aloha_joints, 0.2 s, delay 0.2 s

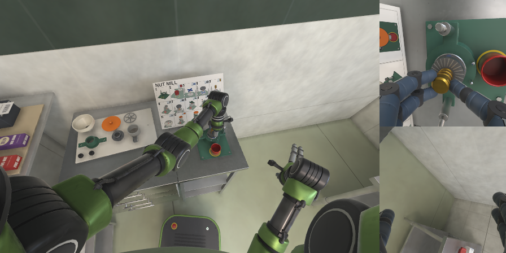R joints 29 -21 141 0 -108 0, 388 -391 247, 69 -38 -62, 55 -30 78, 126, tips 0 -75 146, 12 74 147, -12 74 147. L joints -30 43 43 17 -105 42, 609 -93 123, 25 4 -97, -95 -17 -25, 13, tips 0 16 144, 12 -16 146, -12 -13 145. Torso joints 825. Base. Camera 103 5 918, 54 4 -84, 7 -100 0
[-0.523, 0.749, 0.755, 0.295, -1.838, 0.729, 0.11, 0.000, 0.016, 0.144, 0.012, -0.016, 0.146, -0.012, -0.013, 0.145, 0.510, -0.359, 2.454, 0.001, -1.893, -0.008, 1.00, 0.000, -0.075, 0.146, 0.012, 0.074, 0.147, -0.012, 0.074, 0.147, 0.825, 0.000, 0.000, 0.000]

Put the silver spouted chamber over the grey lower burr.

[-0.549, 0.772, 0.717, -0.167, -1.910, -0.376, 0.00, 0.000, 0.004, 0.140, 0.012, -0.005, 0.142, -0.012, -0.005, 0.142, 0.515, -0.360, 2.455, 0.003, -1.893, -0.011, 1.00, 0.000, -0.075, 0.146, 0.012, 0.074, 0.147, -0.012, 0.074, 0.147, 0.825, 0.000, 0.000, 0.000]
